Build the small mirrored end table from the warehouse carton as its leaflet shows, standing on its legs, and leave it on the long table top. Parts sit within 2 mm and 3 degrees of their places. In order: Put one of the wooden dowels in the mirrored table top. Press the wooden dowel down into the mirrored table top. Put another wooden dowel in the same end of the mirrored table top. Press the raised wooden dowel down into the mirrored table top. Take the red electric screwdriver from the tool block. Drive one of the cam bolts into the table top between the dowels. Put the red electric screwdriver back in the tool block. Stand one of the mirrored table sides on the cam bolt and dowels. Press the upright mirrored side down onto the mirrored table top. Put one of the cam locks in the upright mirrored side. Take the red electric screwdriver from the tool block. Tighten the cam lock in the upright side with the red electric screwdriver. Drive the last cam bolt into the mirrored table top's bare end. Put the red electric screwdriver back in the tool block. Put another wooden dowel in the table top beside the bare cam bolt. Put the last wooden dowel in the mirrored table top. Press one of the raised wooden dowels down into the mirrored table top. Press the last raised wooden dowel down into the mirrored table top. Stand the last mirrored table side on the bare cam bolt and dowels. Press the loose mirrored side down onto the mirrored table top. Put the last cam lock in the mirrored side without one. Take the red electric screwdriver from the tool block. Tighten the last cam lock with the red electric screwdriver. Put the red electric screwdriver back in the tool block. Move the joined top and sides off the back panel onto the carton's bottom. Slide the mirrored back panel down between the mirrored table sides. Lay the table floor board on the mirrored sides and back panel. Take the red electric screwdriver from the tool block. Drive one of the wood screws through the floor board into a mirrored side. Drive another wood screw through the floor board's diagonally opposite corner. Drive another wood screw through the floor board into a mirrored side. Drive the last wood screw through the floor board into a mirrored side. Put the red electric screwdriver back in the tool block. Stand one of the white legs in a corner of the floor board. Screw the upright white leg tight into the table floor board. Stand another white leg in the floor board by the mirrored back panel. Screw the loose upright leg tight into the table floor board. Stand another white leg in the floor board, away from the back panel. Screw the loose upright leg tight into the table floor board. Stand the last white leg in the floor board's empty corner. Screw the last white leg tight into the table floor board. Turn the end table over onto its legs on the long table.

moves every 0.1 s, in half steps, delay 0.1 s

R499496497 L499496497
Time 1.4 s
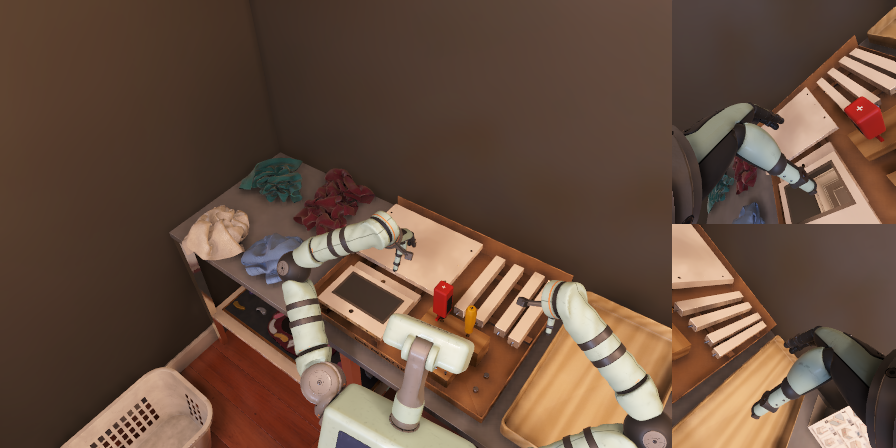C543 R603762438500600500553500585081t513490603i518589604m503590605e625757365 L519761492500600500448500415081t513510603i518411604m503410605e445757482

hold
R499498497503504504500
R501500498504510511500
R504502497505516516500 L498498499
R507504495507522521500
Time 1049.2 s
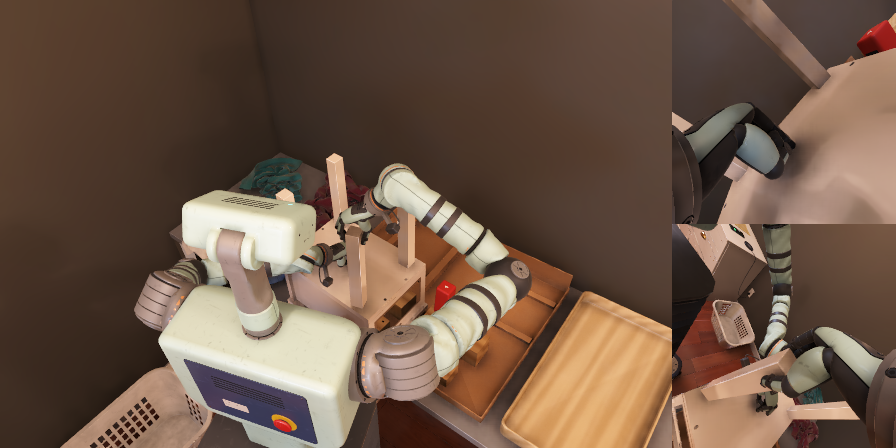C543 R488718469496600509402494520027t518518605i519559606m504557605e564705421 L485780508532591527430542443000t518463567i515461604m505463562e383742467

R501500503i496473488m500486494 L500518500i500498501
L502518501i499500500
Li500501500
Rt505539482i502475490
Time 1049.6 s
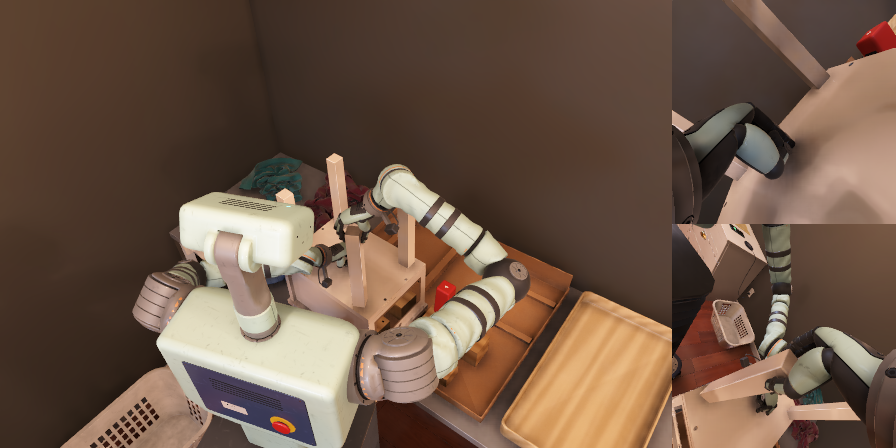C543 R488718469496600509402494520027t513519604i515559605m503558605e564706421 L485780507533591527430543443000t518463568i514458605m505463562e383743467

hold
Li500501499
Li500502499
Rt501539482 L502518501496500503500
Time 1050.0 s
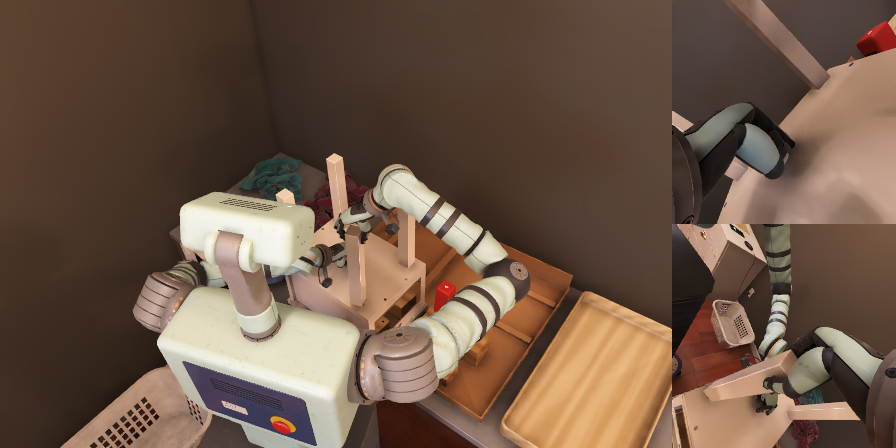C543 R488718469496600509402494520027t515519604i513559605m503557605e564706421 L485780507533590527430543443000t518463568i514458605m505463562e383743467

hold
L502518501
hold
Rt500539482i504474490 Li501503499
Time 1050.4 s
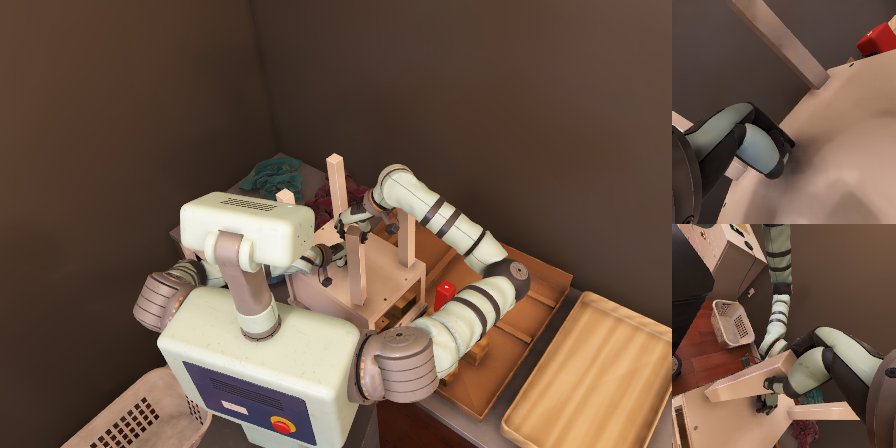C543 R488718469496600509402494520027t514518604i513559605m503558605e564706421 L485780508533591526430542443000t518463568i514458605m505463562e383742467

R503498504
R504500504 Li501504499
hold
hold
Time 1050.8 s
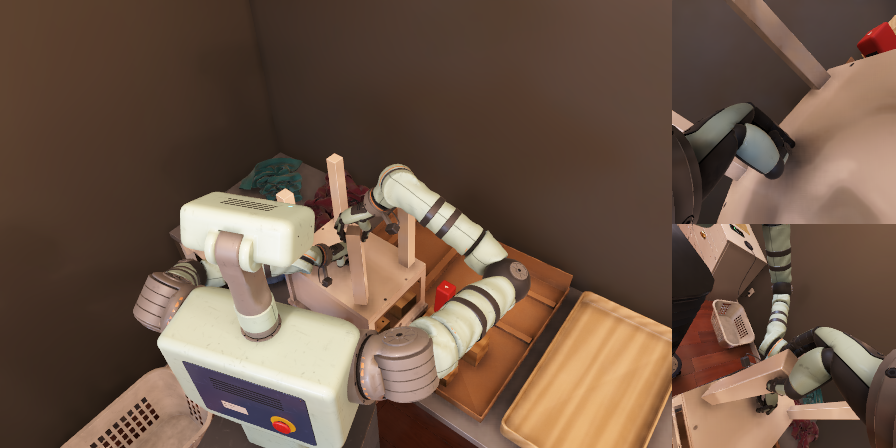C543 R488719469496600509402494520027t508519604i519558606m504560606e564706421 L485780508533591526430542443000t518463568i515459605m505463562e383742467

hold
Rt509538483m500483493
R502498501 Li500504499
R502500501t511538483
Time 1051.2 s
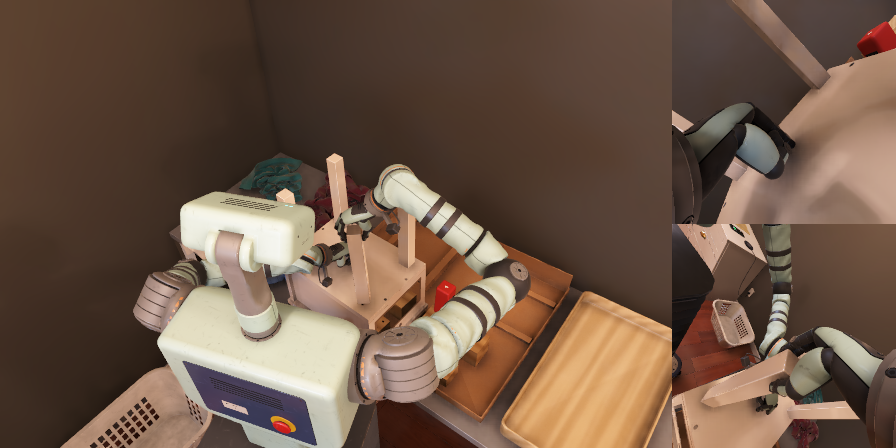C543 R489719469496600509402494520027t506519604i520558606m505560606e564706421 L485780508533591526430542443000t518463568i515459605m505463562e383742467

R501502498
hold
R502500501
Rt509539482i497474489m499484494 Li501505498
